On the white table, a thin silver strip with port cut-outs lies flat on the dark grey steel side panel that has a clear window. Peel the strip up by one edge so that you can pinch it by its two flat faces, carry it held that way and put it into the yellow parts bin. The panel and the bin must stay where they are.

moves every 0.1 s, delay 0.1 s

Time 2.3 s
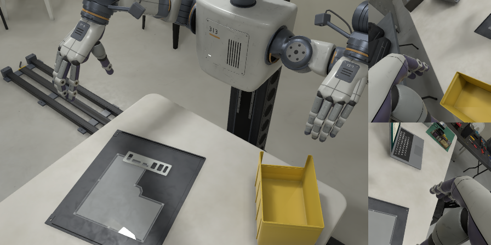C544 R445629419500600500437500422096t515488623i521606624m504606625r487607622l472604602e438621508 L574641403500600500563500578096t515512623i521394624m504394625r487393622l472396602e651645439

hold
Rm500498500
Ri498500500m500481499r500489501l500498501
Ri496500500m500456485r500458494l502476507
Ri495500500m502445462r502437467l506446496
Rm502460457r503450448l507439468
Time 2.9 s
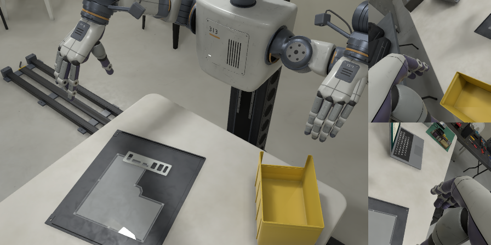C544 R445630419500600500437500422080t515488623i517606624m504560609r488562613l474576609e438621508 L574641403500600500563500578096t515512623i521394624m504394625r487393622l472396602e651645439

Ri498500500m502483470l505462455
Rm501496487l501489465
Rm500499494l500500486
Rt500501500i500499500m500500495r500501495l500501494 Lt500499500i500501500m500501500r500501500l500501500
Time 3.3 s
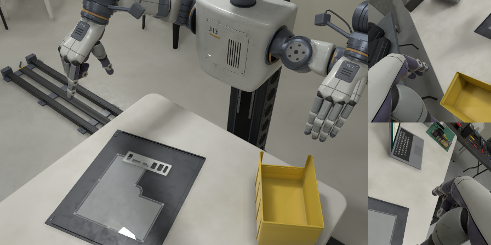C544 R445630419500600500437500422072t515488623i515605624m506544578r490539571l478538563e438621508 L574641403500600500563500578096t515512623i521394624m504394625r487393622l472396602e651645439

R501503501500503500500t500512501i500489501 L499502500t500489501i500512501m500512500r500512500l500509505
R503507502500507500500t500514501i500487501 L498505500t500488501i500514501r500512500l500508504
R505513503500512500500t500513499i500485495 L498509501t500486501i500513500m500512500r500512500
R508517503500516500500t500511493i500486487 L497511501t500487500i500512500m500512500r500512500l501511503
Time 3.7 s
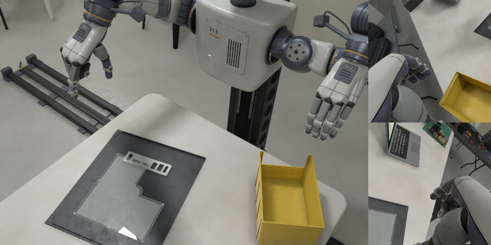C544 R446632420500600500430500428050t515502624i515590624m506544574r490540566l479539560e438621508 L573643403500600500563500578077t515499624i521409625m504406625r487406622l472406607e651647437

R509520504500518500500t500513485i500488484e504494500 L496513501t500488500i500512500m500512500r500512500l500513502
R509521505500519500500t501512491i500496499e507487502 L495514501t500488500i500512500m500512500r500512500l500512501
R509521506500520500500t500513496i501490498m500500498r500500497l501501498e509487500 L494516501t500489500i500512500m500512500r500512500l500507499
R509521505501520500500t500501494i500499495m500500501r500500499l500501500e511489497 L494518502t500490500i500512500m500512500r500512500l500508499e483530481
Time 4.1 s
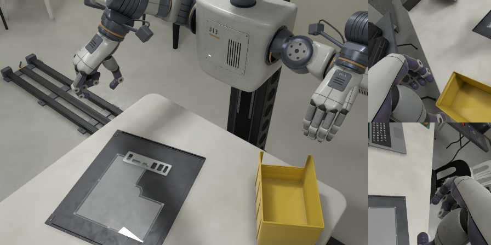C544 R450641422500600500414500450028t516518613i516578615m506544574r490540566l479539559e440618508 L571649404500600500563500578047t515484625i521424625m504422625r488421622l473421610e646657430

R509521504501520500500t500505496i501494495m500500499r500500499l500500499e514487496 L493520502t500491500i500512500m500512500r500512500l500510500e488525488
R509521505500520500500t501512495i502490497m500500497r500500498l500500498e514488495 L492520502t500491500i500505500m500510500l500511500e495516496
R510521506500520500500t500497498i500503499m500500501r500500501l500500501e515490494 L491519503501499499500t500492500i500504500m500505500r500505500l500505500e499508500
R509521506500520500500m500500502e516492492 L490519503t500496500i500502500m500503500r500504500l500503500e502503502
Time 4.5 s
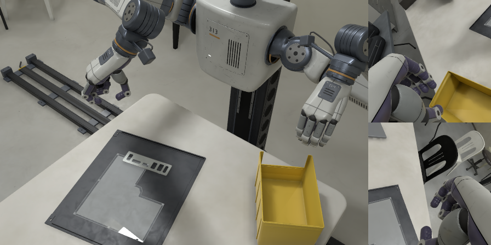C544 R453650424500600500403500476016t516525608i517569609m506544572r490540564l479539558e446613506 L568657405500600501562499578024t515473625i521434625m504434625r488433622l473432609e643665427

R509521505500520500500e516494491 L489519502501499499500t500500499i500501500e503501503
R509521505500520500500t500496500e517495490 L489519502501500499500t500494498i500504499m500503499
R509521505500520500500e515499489 L488518503501499499500t500499500i500501500m500501500
R509521505500520500500e516499488 L487518503502499499500t500494499i500503499m500502499
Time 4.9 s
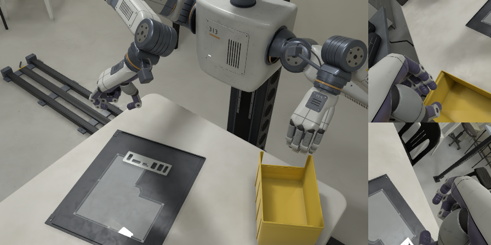C544 R457658426500600499400500505030t516516607i516578608m506544574r490540566l478539560e452612502 L563665406502600502562497579017t515469623i521438625m504437625r488436622l473433609e644666428

R509522505501520499500e515502487 L486517503502499498500t501490497i500505498m500503499
R509521505501520500500e508511485 L485516503502499498500t500501500i500499500m500499500
R509521505500520500500e499523483 L485515504502499499500t500505502
R509522505500520500500e498525484 L484514504502498499500
